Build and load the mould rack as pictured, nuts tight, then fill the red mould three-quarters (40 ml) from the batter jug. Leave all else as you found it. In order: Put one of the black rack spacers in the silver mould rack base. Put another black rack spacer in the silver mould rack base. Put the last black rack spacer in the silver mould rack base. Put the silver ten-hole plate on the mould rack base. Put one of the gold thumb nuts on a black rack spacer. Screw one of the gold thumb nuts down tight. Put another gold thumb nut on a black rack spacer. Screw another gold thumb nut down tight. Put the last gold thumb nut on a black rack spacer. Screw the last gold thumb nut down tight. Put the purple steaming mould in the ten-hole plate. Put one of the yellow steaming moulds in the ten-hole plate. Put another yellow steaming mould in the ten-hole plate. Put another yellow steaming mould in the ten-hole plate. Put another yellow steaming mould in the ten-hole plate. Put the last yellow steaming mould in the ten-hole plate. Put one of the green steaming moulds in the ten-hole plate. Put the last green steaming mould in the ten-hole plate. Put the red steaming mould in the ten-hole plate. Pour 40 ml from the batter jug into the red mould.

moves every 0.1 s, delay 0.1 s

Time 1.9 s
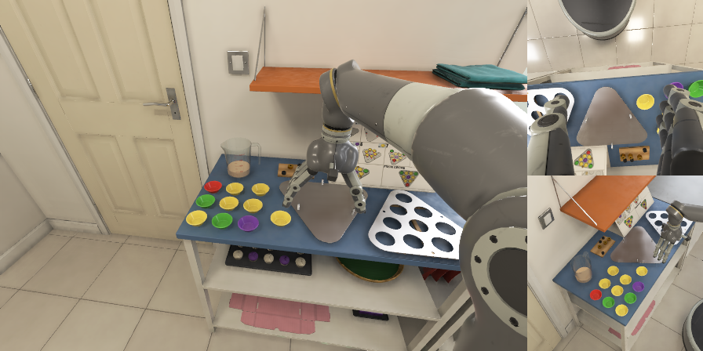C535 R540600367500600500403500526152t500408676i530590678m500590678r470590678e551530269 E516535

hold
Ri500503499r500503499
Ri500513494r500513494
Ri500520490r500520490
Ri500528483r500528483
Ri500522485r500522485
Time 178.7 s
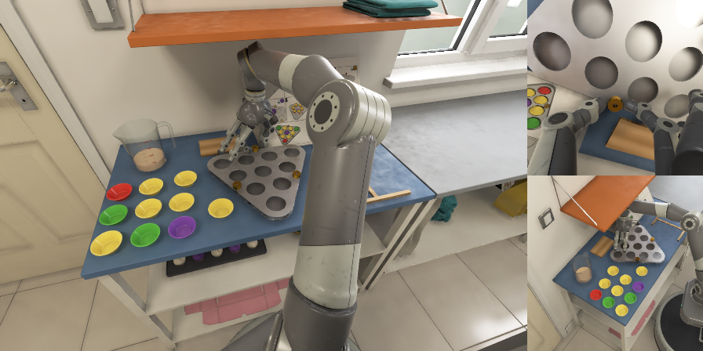C542 R494621424499600499433498426031t500472676i530622659m500526678r470621660e536547335 E469542

R500502500500486500500
R499500499500498500500t500504500m500495500
R500500500500502500500t500501500m500498499
R501500500500516500500t500503499i500496504m500494498r500495504
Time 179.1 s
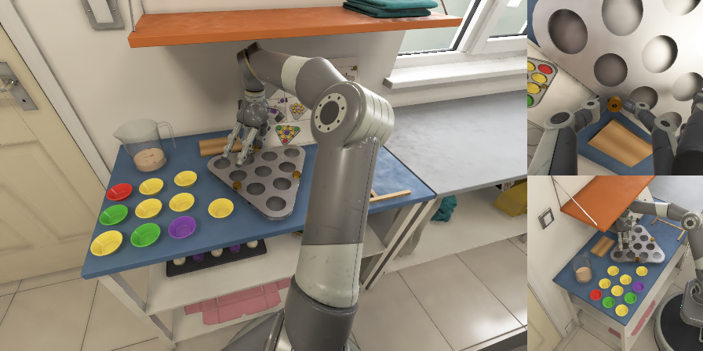C542 R493622424499600499442498418024t500475676i530624657m500522678r470625657e537547335 E469542

R500500500500536500500t500505498i500493506m500491496r500493506e497498498
R500500501500547500500t500506498i500493506m500490497r500493506
R500500501500549500500i500492506r500492506
R500499501500549500500i500492506m500490497r500492506
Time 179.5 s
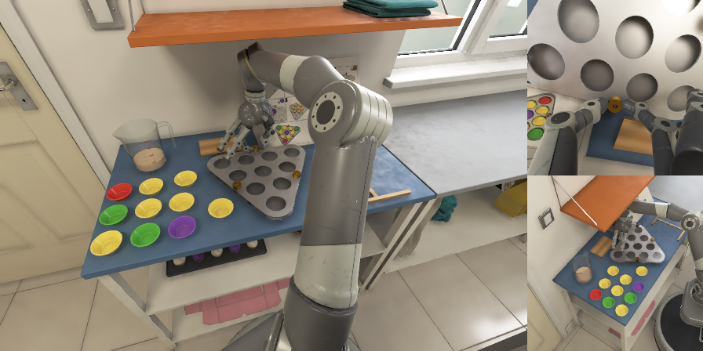C542 R493622424498600499408498461022t500476675i530618663m500521677r470618663e535547334 E469542

R501499501500550501500t500506498i500492506m500489496r500492506
R501499501500540500500t500503499i500498502m500494498r500498501
R501499501500520500500t500501500i500504497m500499500r500504497
Rt500498500i500505496m500501500
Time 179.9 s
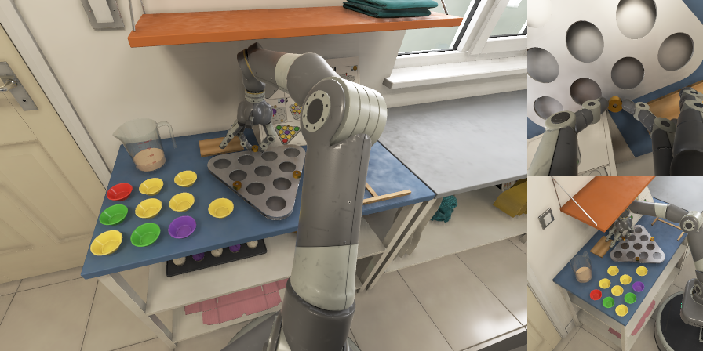C542 R493622424498600500403498524022t500476675i530612667m500522678r470611668e532544332 E469542

R501498501501500500500t500497500i500504497m500503500
R501499500501490500500t500496500i500505496e506501501
R500500499500470500500t500497500
R501500500500455500500m500501500
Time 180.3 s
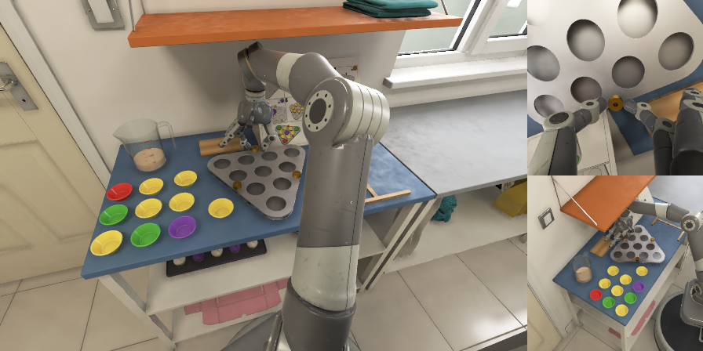C542 R494621424498600501401498513028t500473675i530615665m500525678r470616664e533544332 E469542

R499500500500451500500i500504497
R500500500500451499500i500505496m500501500r500502498
R500500500500450499500t500499500i500505496r500505496e508507506
R500500499500455500500t500504500i500507493m500495500r500509493e514510508
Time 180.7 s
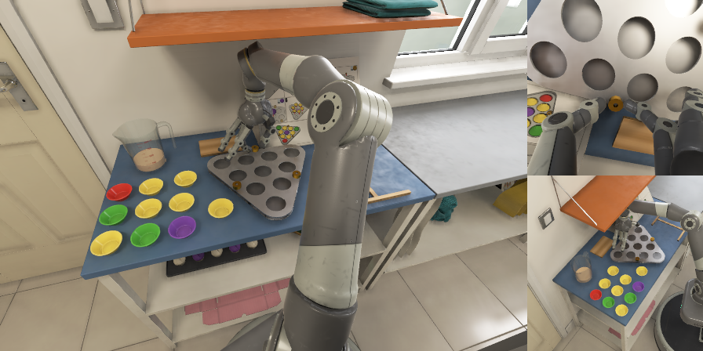C542 R494621424499600499425498434030t500472675i530619662m500526678r470617663e537547335 E469542

R501501500500474500500m500495500
R500501500500492500500
Rt500499501m500499500
R500500500500506500500t500501499i500504496m500495498r500499501
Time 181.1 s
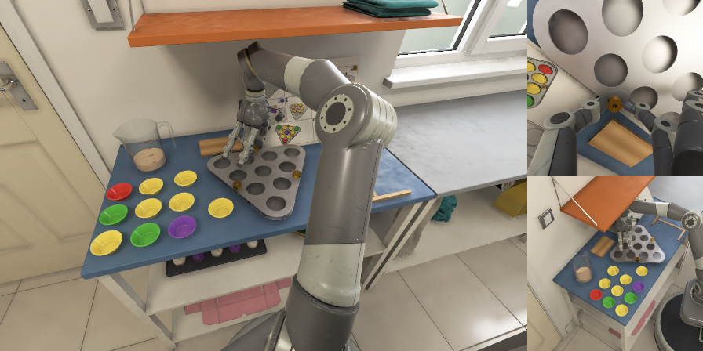C542 R494622424498600499442498418024t500475676i530619662m500522678r470625657e539549336 E469542

R500501500500524500500t500505498i500501499m500491497r500495504e491494496
R500500500500542500500t500507498i500496503m500489496r500491507
R500499501500549500500i500494505r500492506
R501500501500549500500i500494504m500489496r500492506
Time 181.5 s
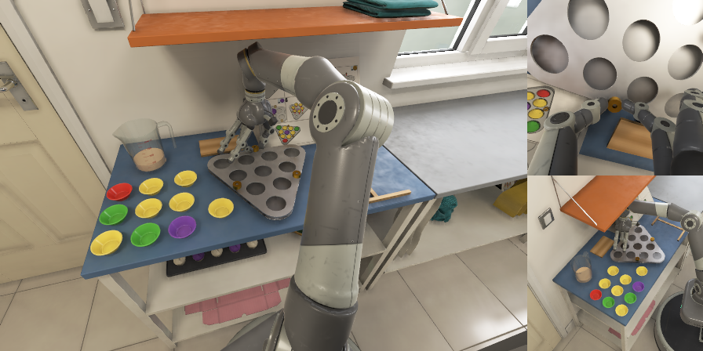C542 R493622424498600499413498451022t500476675i530615666m500521677r470618662e536547335 E469542

R500499501500549500500i500496502r500492506
R501499501500548500500t500504499m500490497r500494504
R501499501500532500500t500502499i500501500m500496499r500500499
R502499501501512500500t500499500i500503499m500501500r500505496
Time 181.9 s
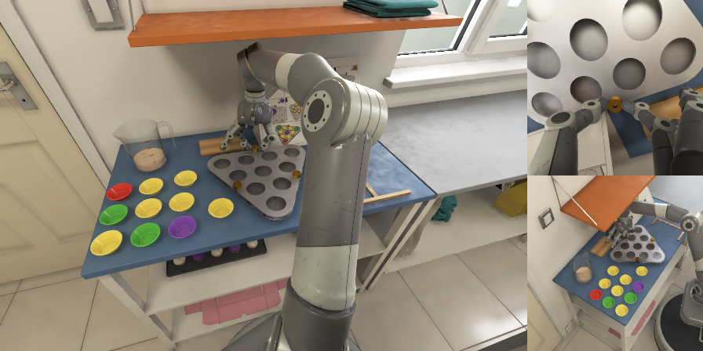C542 R493622424498600500402498520022t500476675i530609669m500521678r470610668e532544333 E469542

Rt500498500m500502500
R501499501500499500500t500497500m500503500
R500499500500483500500t500497500e506503504
R500500499500462500500
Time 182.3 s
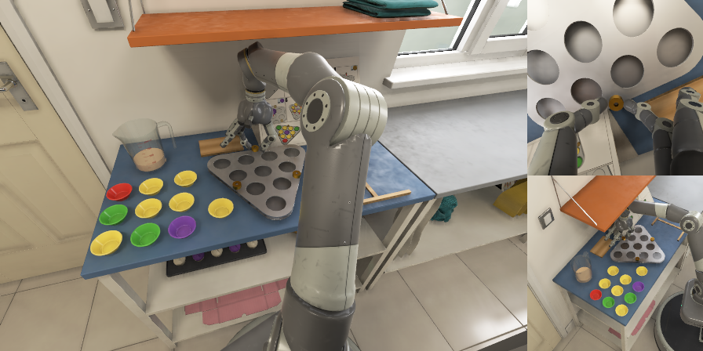C542 R493621424498600501401498515028t500474675i530610669m500525678r470615664e533544332 E469542

R501500499500452500500t500498500i500505496m500501500r500503498
R500500500500451500500i500507495r500504497
R500500500500451500500r500505496
R500500500500450499500t500499500i500505496m500501500r500505496e511509508
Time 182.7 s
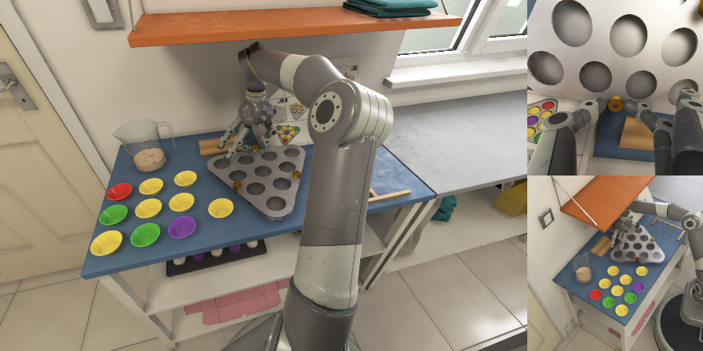C542 R494621424498600500412498452030t500472675i530612667m500526678r470618662e535546334 E469542

R500501500500462499500t500504501i500511491m500495500r500506495e514510509
R501501500500483500500
R499501500500496500500
Rt500501499m500498499r500501500
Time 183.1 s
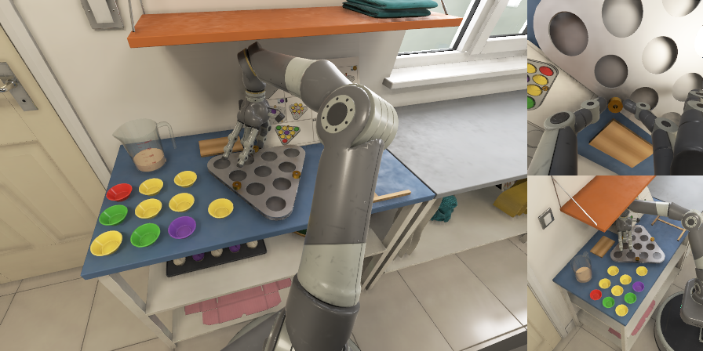C542 R494622424499600499442498418024t500475676i530622659m500523678r470624657e539549337 E469542

R500500500t500503498i500500499m500495498r500497503
Ri500495504r500493506
Rt500503499i500494505r500493506
R500500500500511500500i500497503m500495499r500492506e493496497
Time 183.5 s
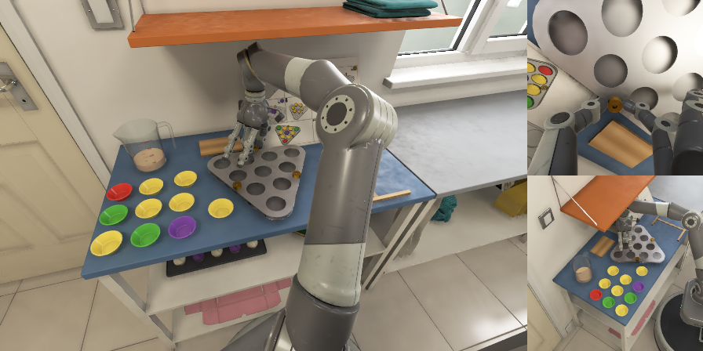C542 R494622424499600499442498419023t500476675i530616664m500522678r470619661e539549336 E469542

R500499500500532500500i500499501r500492506
R500499500500546500500t500503499i500499500m500494498r500492506
R500500501500549501500t500504499i500498502m500493498r500492505
R500499501500549500500t500505499i500496503m500491497r500492505
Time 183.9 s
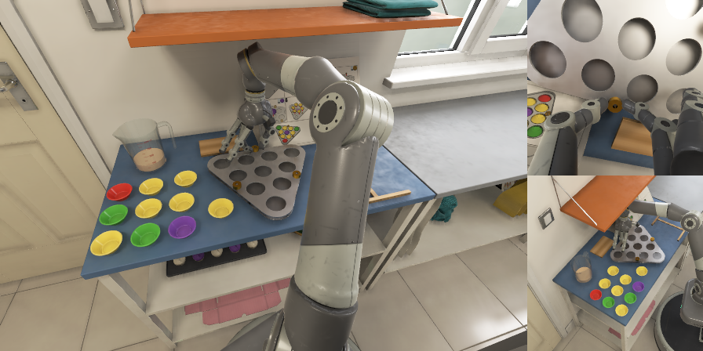C542 R493622423498600499410498457022t500476675i530614666m500522678r470612667e536547335 E469542

R501499501500549500500t500506499i500492505m500489497r500493505
R501499501501543500500t500503499i500495503m500493498r500497502
R501499501501524500500t500500499i500501499m500498500r500502499
R501499501500507500500t500498500i500506496m500501500r500504497
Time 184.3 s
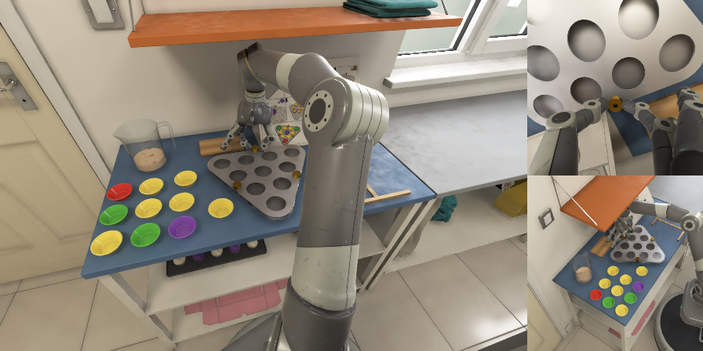C542 R493622424498600501403498524023t500476675i530608670m500522678r470605672e532544332 E469542

R502499501500501500500t500497500m500502500
R501500500500494500500t500496500m500503499
R500500500500475500500t500497500
R500500500500457500500
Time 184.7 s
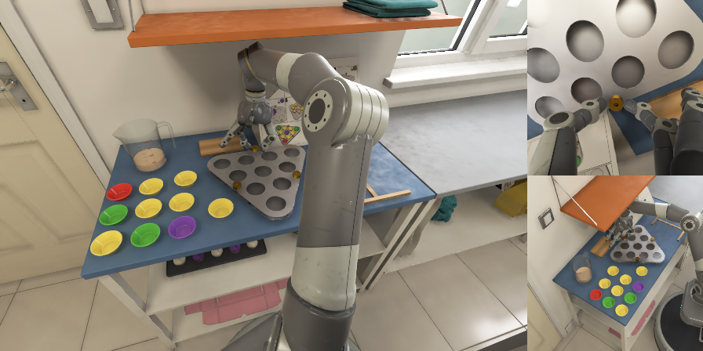C542 R494622424498600501401498516028t500473675i530613667m500525678r470609669e532544332 E469542

R500500499500451500500i500502499m500501500r500502499e510506505
R500500500500450500500i500504497r500505496
R500500500500450500500t500499500i500507494r500510493
R500500499500453499500t500502501i500510492m500498501r500514489e512508508
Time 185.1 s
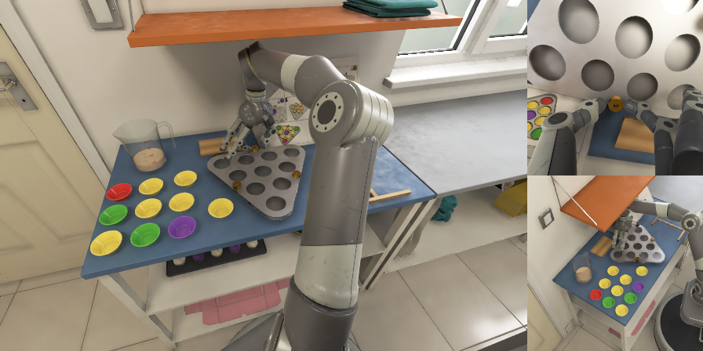C542 R494622424498600499422498437030t500472675i530616664m500526678r470613666e536547335 E469542

R500500500500470499500t500504501m500496501
R501501501500489500500
R499501500t500501500m500498500
R500501499500503500500t500503499i500499501m500495498r500499501
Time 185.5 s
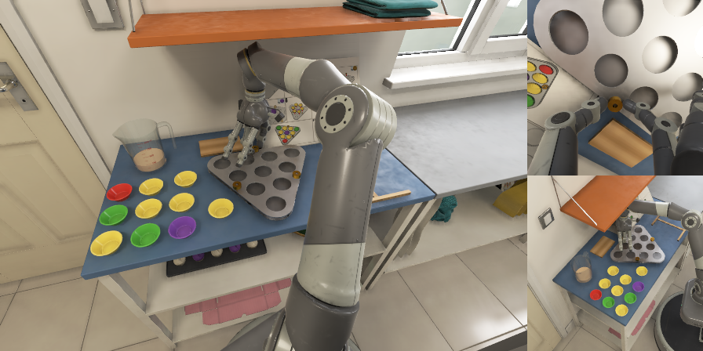C542 R494622424499600499443498418025t500475676i530624657m500523679r470624657e539549336 E469542

R500501500500520500500t500505498i500495504m500491497r500493506e492495496
R500500500500539500500t500507497i500493506m500489496
R500499500500548500500i500493506r500492506
R500499501500550500500t500507498i500492506m500489497r500492506
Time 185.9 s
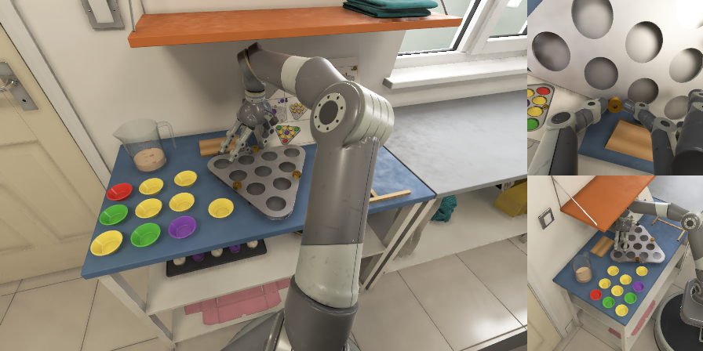C542 R494622423498600499410498456021t500477675i530619662m500522678r470617663e536547334 E469542

R500499501500550500500i500492506r500492506
R501499501501549500500i500493505r500493505
R501498501501536500500t500503499i500500501m500495498r500499501
Rt500499500i500505496m500500499r500504497
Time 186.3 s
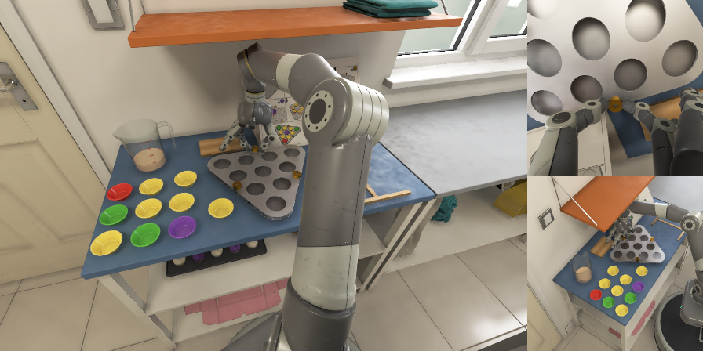C542 R493622423498600501402498518021t500477675i530611668m500522678r470610669e533545333 E469542

R502499501500503500500t500498500i500505496m500502500r500505496
Rt500497500m500502500
R500499500500487500500t500496500m500502500
R500500500500466500500e508505504
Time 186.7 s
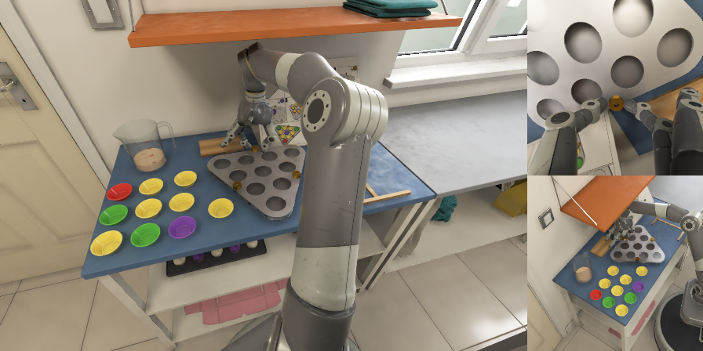C542 R494622424498600501403498523027t500475675i530612668m500525678r470614665e532544332 E469542

R500500500500453500500
R501500500500451500500i500509493r500505497
R500500500500451500500t500499500m500501500r500507495
R500500500500450500500t500499500i500507494r500507494e509507506
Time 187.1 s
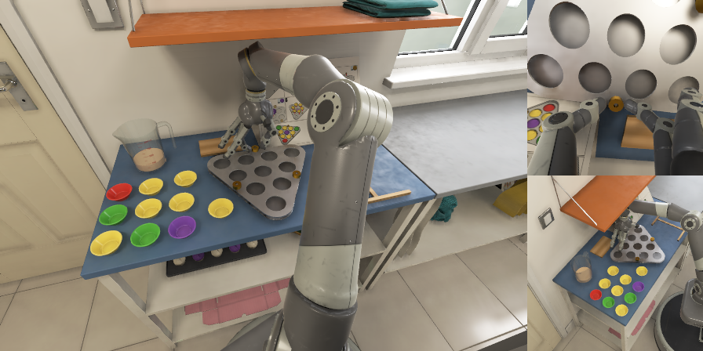C542 R494621424498600499415498447031t500472676i530617664m500526678r470619662e536546334 E469542

R500501500500458500500t500504500i500508493m500495500r500505495e514510508
R500500500500478500500
R500501500m500495500
Rt500501500m500498499
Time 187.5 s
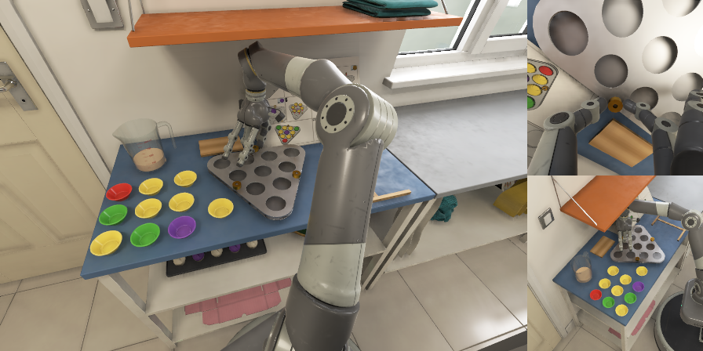C542 R494622424498600499442498418024t500475676i530622659m500523678r470624657e539549336 E469542

R500500500500509499500t500502499i500501499m500494498r500498502
R500500500500528500500t500503499i500496504r500495505e491493495
R500500500500544500500t500504499i500493506m500493498r500492506
R500500500500549500500i500491507m500492497r500492506
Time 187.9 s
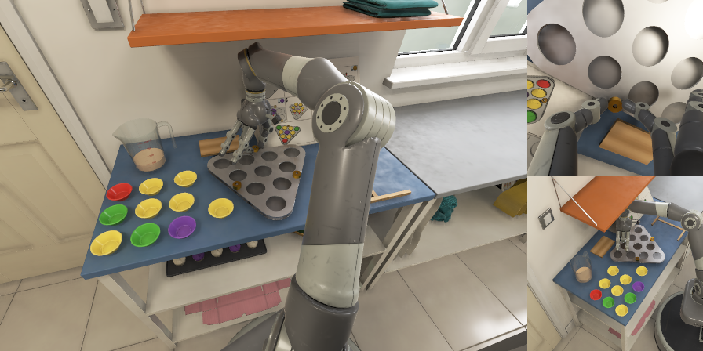C542 R494622424498600499422498438023t500476675i530620661m500522678r470622660e538548335 E469542

R500500501500549500500t500505499i500492506m500490497r500492506
R500499501500549500500t500505498i500493505m500489496r500492505
R501499501501546500500t500504499m500492498r500495503
R502499501501528500500t500501499i500501499m500497499r500501499
